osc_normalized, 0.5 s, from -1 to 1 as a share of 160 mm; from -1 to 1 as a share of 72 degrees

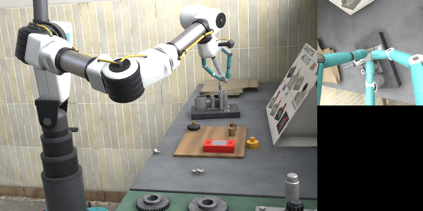R 665 -1 172, 34 50 -79, -74 -37 -55, 8, tips 0 -12 199, 7 3 199, -10 6 199. Base. Camera 555 -1408 468, -10 96 -26, 99 8 -7

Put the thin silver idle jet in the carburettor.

[-0.088, 0.285, 0.001, -0.127, -0.492, 0.471, 1.00, 0.000, 0.000, 0.000, 0.000, 0.000, 0.000, 0.000, 0.000, 0.000, 0.000, 0.000, 0.000]
